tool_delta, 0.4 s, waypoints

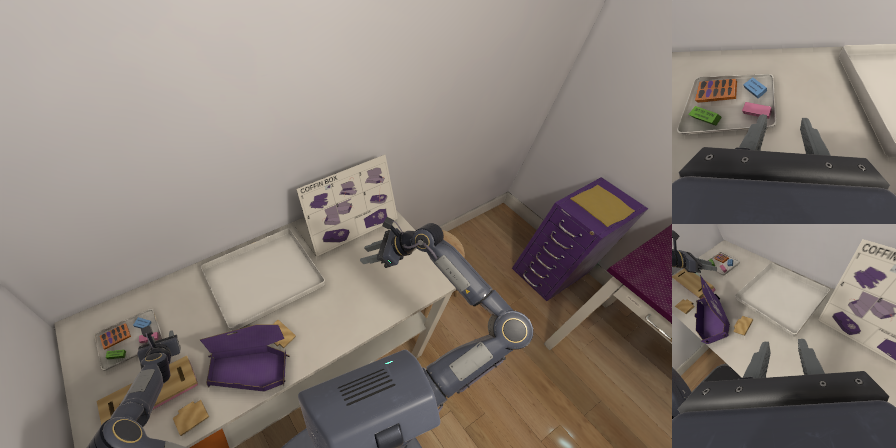R 126 994 726, -69 69 23, 31 0 95, 40. L -532 1229 548, -32 64 70, 92 4 38, 48. Base. Camera 1319, 2 76 65, 100 -3 0

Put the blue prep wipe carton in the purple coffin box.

R500501500 L532472547539496461500 B500500500
